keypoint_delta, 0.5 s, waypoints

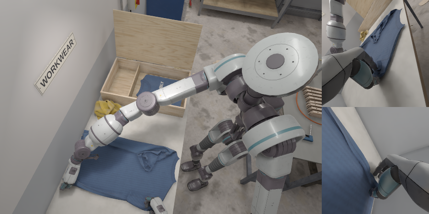R -476 1272 284, -50 86 -1, -14 -9 -99, 49, tips 21 23 153, 30 93 155, 6 93 155. L 23 1273 128, -38 92 -3, 35 12 -93, 20, tips 21 -40 152, 30 -78 154, 6 -81 155. Base. Camera 2146, 5 84 54, 100 -6 0

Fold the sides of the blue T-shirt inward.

R499501500501500504500499495t500499500i500500500m500500500 L500502500494497518508502482t502482495i500512497m500507498 B500500500
